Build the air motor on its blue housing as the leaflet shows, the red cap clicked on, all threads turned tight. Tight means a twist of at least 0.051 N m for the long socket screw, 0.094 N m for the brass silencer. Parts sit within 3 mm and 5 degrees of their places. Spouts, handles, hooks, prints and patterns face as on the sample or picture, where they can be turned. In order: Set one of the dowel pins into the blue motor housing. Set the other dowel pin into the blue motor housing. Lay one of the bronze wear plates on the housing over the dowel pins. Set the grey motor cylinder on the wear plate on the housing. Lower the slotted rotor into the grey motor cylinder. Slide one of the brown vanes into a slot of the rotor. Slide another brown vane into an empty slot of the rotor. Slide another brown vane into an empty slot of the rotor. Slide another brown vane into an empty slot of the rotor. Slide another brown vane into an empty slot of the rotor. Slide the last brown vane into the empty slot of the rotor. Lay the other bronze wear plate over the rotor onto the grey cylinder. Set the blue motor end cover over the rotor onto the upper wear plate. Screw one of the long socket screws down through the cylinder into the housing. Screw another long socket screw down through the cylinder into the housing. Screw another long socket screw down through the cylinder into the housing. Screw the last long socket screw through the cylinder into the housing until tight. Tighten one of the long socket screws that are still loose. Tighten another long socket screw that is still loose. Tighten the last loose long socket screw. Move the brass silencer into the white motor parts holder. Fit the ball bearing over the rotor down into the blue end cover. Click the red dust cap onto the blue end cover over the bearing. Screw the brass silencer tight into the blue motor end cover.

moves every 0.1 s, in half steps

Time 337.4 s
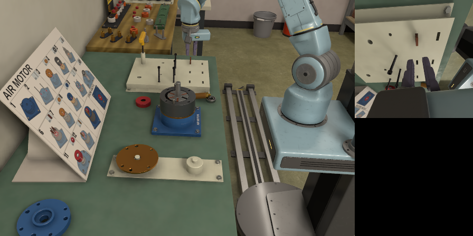C536 R514632542500600499600501509017e571529516

R503506537502524501500
R500504524502516501500
hold
R500500503
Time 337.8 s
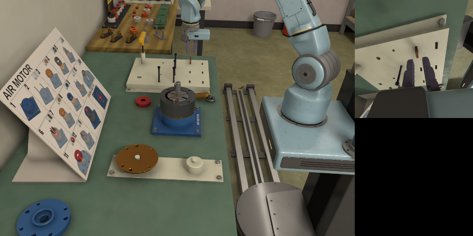C536 R514633548499600500600501495017e570530518

hold
R500500500
hold
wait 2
R501516498
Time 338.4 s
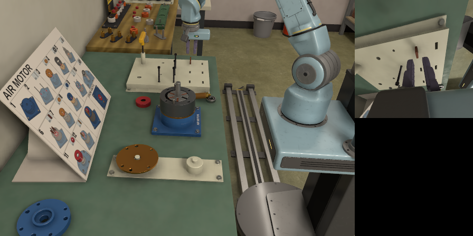C536 R514633548499600500600501496017e570530518

R501532498
R503530500e493514515
R506520500e498508511
R506510500e499504507
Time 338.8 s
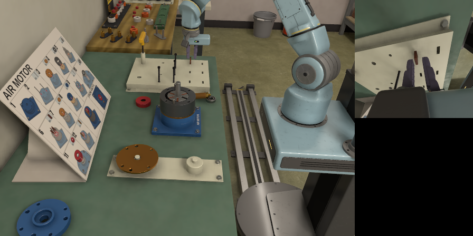C536 R515639548499600500600501496017e569532521

hold
hold
R500500500500500500483
hold
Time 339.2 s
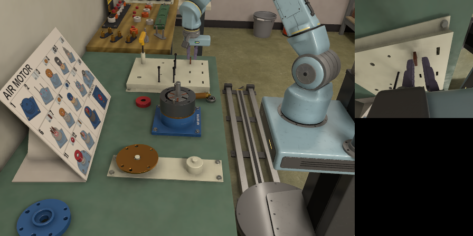C536 R515639548499600500600501496012e569532521

hold
hold
hold
hold
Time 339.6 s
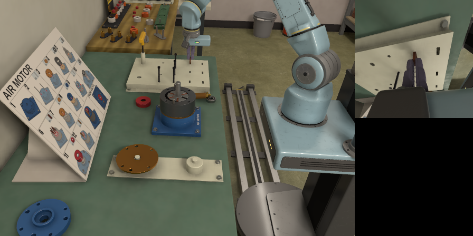C536 R515639548499600500600501496004e569532521

hold
hold
R500480500
R500462494
R498460472500492500500
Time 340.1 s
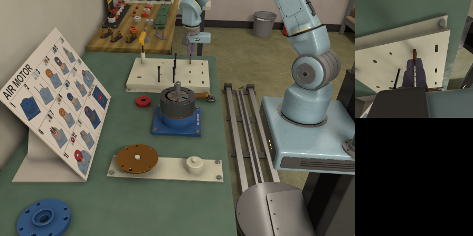C536 R515635548499600500600501496004e570531519

R494468442498482499500
R493468420500476500500
R493466404500472500500
R493466401500470500500
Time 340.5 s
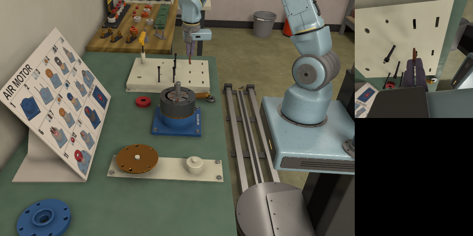C536 R514628531499600500599501513003e573525510

R491466400500470500500
R493466401498470499500
R491466400498470499500e516482461
R493466398500470500500e516484463
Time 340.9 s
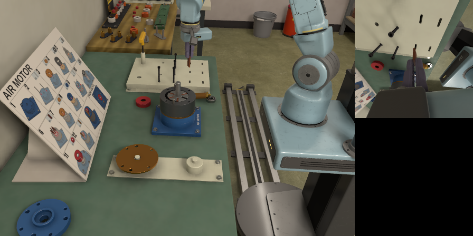C536 R512620509499600499594501535003e577520499

R493466398500470500500
R491466400500470500500
R491466400498470499500
R491466400500470500500
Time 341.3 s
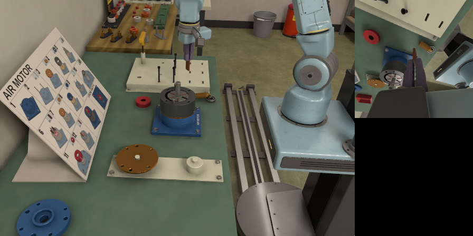C536 R510612486500600500583501556003e579517491

R491466400499470502500
R493466398499468502500
R491466400500470500500
R492468403498472499500
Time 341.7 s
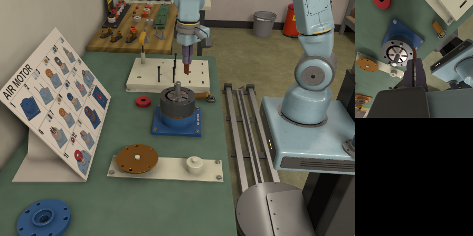C536 R509605464499600500568501574003e579516484

R493474407498472499500e482506487
R495502427500478500500
R495532454500486500500
R497550476500492500500
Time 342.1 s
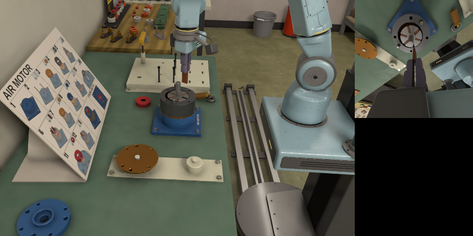C536 R508605448500600499554501584003e573518481

R499552492
R500538500
R500524503
R502510501
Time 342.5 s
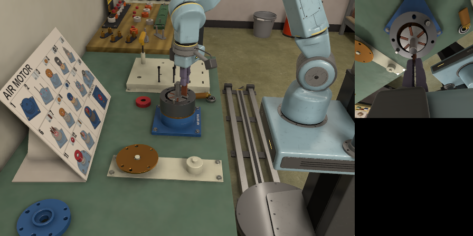C536 R508614447500600499553501585003e568520482

R500502500
hold
hold
hold
R502506501498500499500
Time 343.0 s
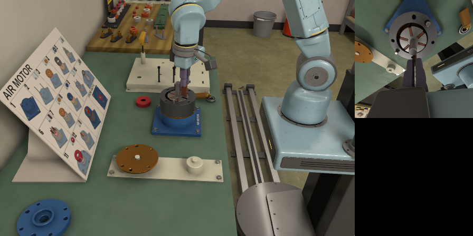C536 R508614447500600499553501585003e568520482

R502512501
R500514500
R498510499
R500506500
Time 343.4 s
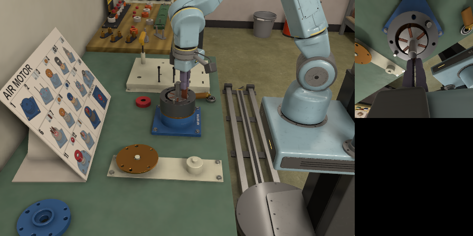C536 R508616447500600499553501585003e567521482

hold
hold
hold
R499512502
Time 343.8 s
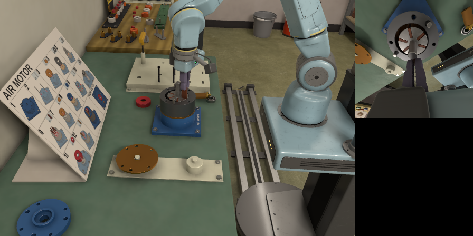C536 R508617447500600499553501585003e567521482

R499524502
R499528502
R500528500
R498526499
